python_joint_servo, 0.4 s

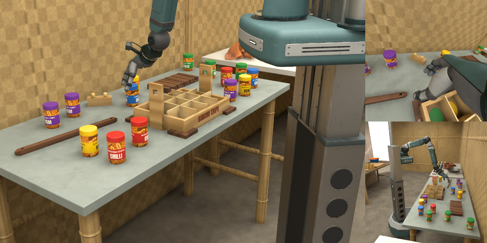R joints 51 64 102 -28 42, 459 -442 133, 45 9 -89, 11 -99 -4, 61, tips 15 8 125, 21 84 126, 4 85 125. Torso joints 829. Base. Camera 439 1033 572, -12 -92 -37, -99 13 -1
arm.servo_j([0.894, 1.112, 1.773, -0.490, 0.741])
arm.gripper.move(0.061)
arm.move_thumb(0.015, 0.008, 0.125)
arm.move_index(0.021, 0.084, 0.126)
arm.move_middle(0.004, 0.085, 0.125)
torso.move(0.829)
base.move(0.000, 0.000, 0.000)

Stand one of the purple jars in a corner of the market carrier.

arm.servo_j([0.762, 1.172, 1.559, -0.355, 0.736])
arm.gripper.move(0.062)
arm.move_thumb(0.016, 0.008, 0.125)
arm.move_middle(0.004, 0.086, 0.125)
base.move(0.000, 0.000, 0.001)
